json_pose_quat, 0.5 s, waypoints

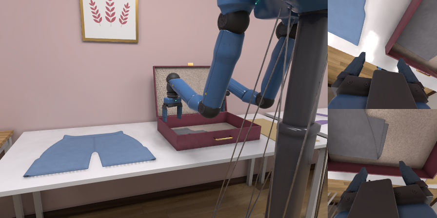R 453 -186 202, 0 0 -100, 0 -100 0, 94. L 477 172 202, 0 0 -100, 0 -100 0, 94. Base. Camera -470 933 566, 78 -58 -25, -59 -81 2
{"right": {"position": [0.453, -0.186, 0.202], "rotation": [0.001, -1.000, 0.000, 0.000], "gripper": 0.094}, "left": {"position": [0.477, 0.172, 0.202], "rotation": [0.001, -1.000, 0.000, 0.000], "gripper": 0.094}, "base": [0.000, 0.000, 0.000]}

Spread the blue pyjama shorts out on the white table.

{"right": {"position": [0.454, -0.184, 0.201], "rotation": [0.000, -1.000, 0.000, 0.000]}, "left": {"position": [0.477, 0.174, 0.201], "rotation": [0.000, -1.000, 0.000, 0.000]}, "base": [0.006, 0.143, 0.143]}
